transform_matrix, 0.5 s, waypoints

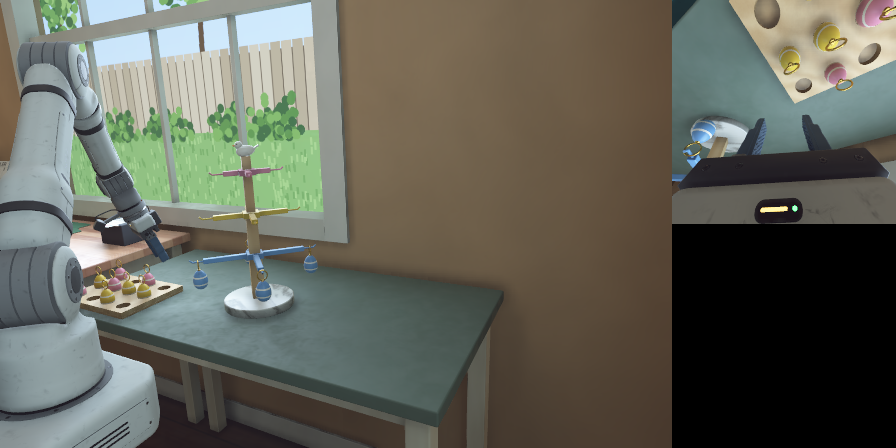R 547 320 129, 33 -16 -93, 43 90 0, 52. Camera -278 -691 487, 84 48 -24, 48 -88 -5
matrix: -0.843 0.427 0.328 0.547 0.397 0.904 -0.157 0.320 -0.363 -0.002 -0.932 0.129; gripper: 0.052

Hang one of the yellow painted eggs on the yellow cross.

matrix: -0.928 0.013 0.371 0.479 0.010 1.000 -0.010 0.358 -0.371 -0.006 -0.928 0.102
